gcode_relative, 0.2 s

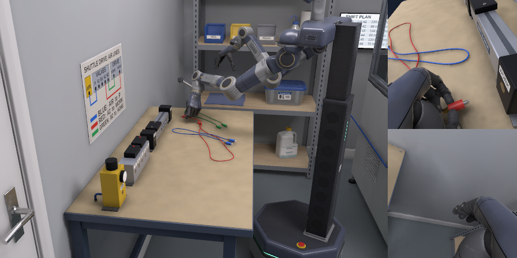R 545 -62 226, 0 0 -100, 100 0 0, 96, tips 15 -12 123, 21 106 124, 4 106 125, -13 107 122, -28 104 102. L 589 287 17, 29 22 -93, 63 -78 1, 0, tips 18 -36 106, 18 -58 108, 6 -44 64, -10 -41 57, -21 -40 52. Base. Camera -454 1845 725, 50 -78 -38, -84 -54 0

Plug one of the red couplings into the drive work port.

T2 G91 G1 X-2.2 Y0.9 Z15.2 A-3.9 B-2.1 C-3.0 S0.0
